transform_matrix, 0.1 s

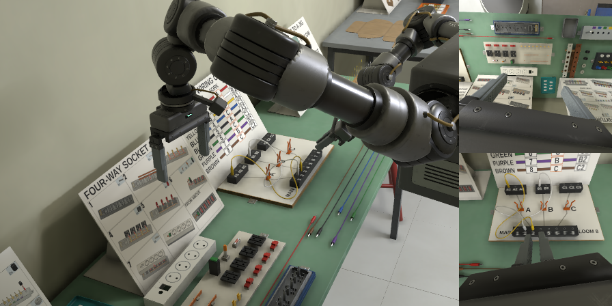R 534 -204 134, 66 17 -73, 36 -92 11, 15. L 449 471 429, 0 0 -100, 0 100 0, 110. Base. Camera -252 1170 998, 56 -67 -49, -78 -62 -5
right matrix: 0.659 0.362 0.659 0.534 0.341 -0.925 0.168 -0.204 0.670 0.115 -0.733 0.134; gripper: 0.015
left matrix: -1.000 0.000 0.000 0.449 0.000 1.000 0.000 0.471 0.000 0.000 -1.000 0.429; gripper: 0.110
base: 0.000 0.000 0.000

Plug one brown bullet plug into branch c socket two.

right matrix: 0.664 0.469 0.583 0.533 0.481 -0.864 0.147 -0.233 0.573 0.182 -0.799 0.137
